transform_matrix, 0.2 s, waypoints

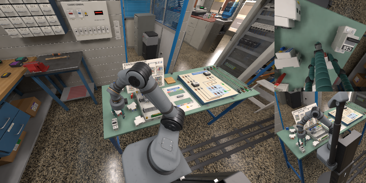R 434 160 23, 0 1 -100, -84 54 0, 66. Base. Camera 16 145 734, 65 -21 -73, -30 -95 0
matrix: -0.538 -0.843 0.000 0.434 -0.843 0.538 0.007 0.160 -0.006 0.003 -1.000 0.023; gripper: 0.066
base: 0.000 0.000 0.000

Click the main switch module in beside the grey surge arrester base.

gripper: 0.040
